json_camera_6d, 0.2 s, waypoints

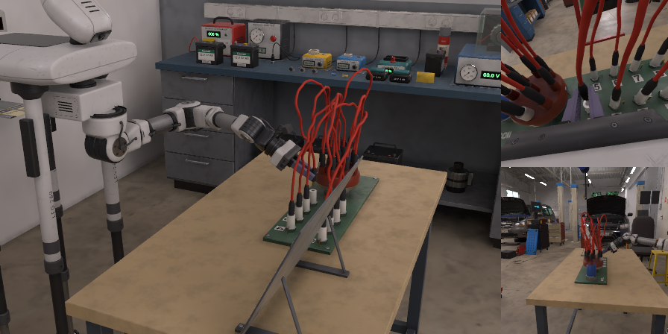R 180 22 1739, 78 60 -14, -41 33 -85, 15. Base. Camera 1566, 0 -94 -35
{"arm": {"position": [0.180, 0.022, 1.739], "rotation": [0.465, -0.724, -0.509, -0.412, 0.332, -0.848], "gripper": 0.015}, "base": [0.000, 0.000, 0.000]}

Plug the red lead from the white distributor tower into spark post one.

{"arm": {"position": [0.180, 0.022, 1.739], "rotation": [0.466, -0.724, -0.508, -0.412, 0.331, -0.849], "gripper": 0.000}, "base": [0.000, 0.000, 0.000]}
